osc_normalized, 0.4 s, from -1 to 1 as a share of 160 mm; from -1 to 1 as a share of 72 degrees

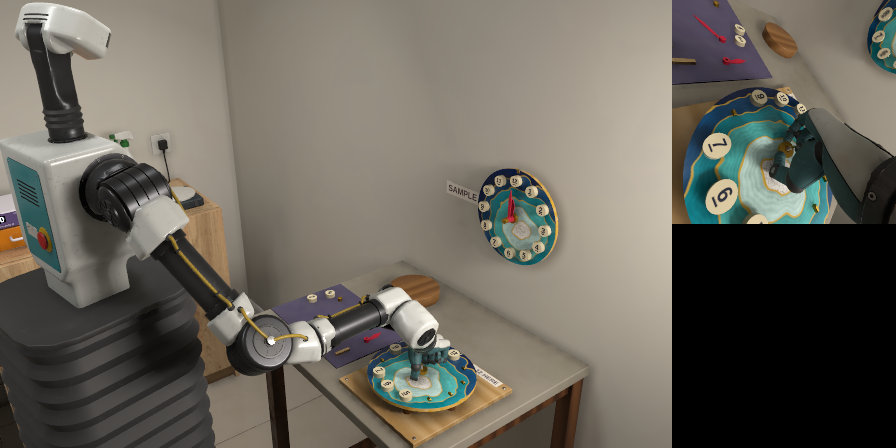R 468 -463 840, 0 0 -100, 94 34 0, 8, tips 22 31 106, 18 62 107, 6 45 62, -10 43 56, -22 41 51. Base. Camera -479 -1153 1729, 65 64 -41, 69 -72 -4

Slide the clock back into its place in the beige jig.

[-0.002, -0.002, -0.001, 0.001, 0.000, 0.338, 1.00, -0.009, 0.002, -0.007, 0.000, 0.000, 0.000, 0.000, 0.000, 0.000, 0.000, 0.000, 0.000, 0.000, 0.000, 0.000, 0.000, 0.000, 0.000]
